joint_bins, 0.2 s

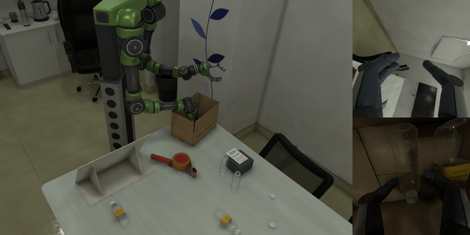R joints -30 -7 89 22 -53 140, 386 -11 787, -4 -7 -100, -47 -88 8, 53, tips 0 -36 145, 12 35 147, -12 35 146. L joints -20 -21 120 -125 -31 -60, 543 163 1134, 96 9 -26, 26 8 96, 49, tips 0 33 145, 12 -32 146, -12 -33 147. Torso joints 733. Base. Camera 550 -1582 2131, -13 77 -62, 98 19 2

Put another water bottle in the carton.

127 126 150 123 110 138 109 128 128 128 128 128 128 128 128 128 128 128 128 128 128 128 99 128 128 128 128 128 128 128 128 128 128 128 128 128
